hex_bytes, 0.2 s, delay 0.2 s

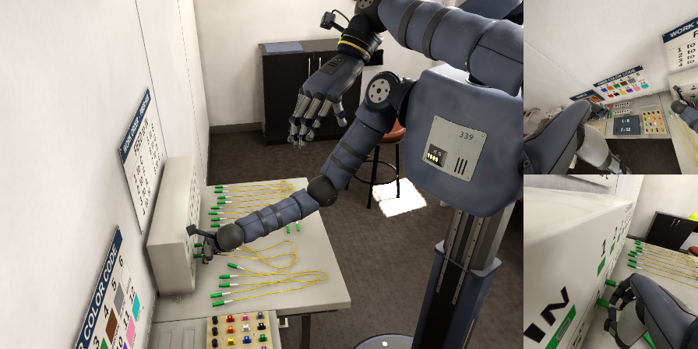R -223 852 885, -44 90 -3, -9 0 100, 0, tips 16 38 104, 19 53 107, 7 45 63, -10 41 57, -22 41 52. L 93 315 658, 0 100 0, 84 0 54, 96, tips 15 12 123, 21 -106 124, 4 -106 125, -13 -107 122, -28 -104 102. Base. Camera 1787, -2 53 85, 100 5 0

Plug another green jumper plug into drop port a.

7B780A7E6800800800FFF7D87AE82D7E585A83C8008008007FE7F47FF800800800800800800800800800000800800800800800800800800800800800800800800800800800800
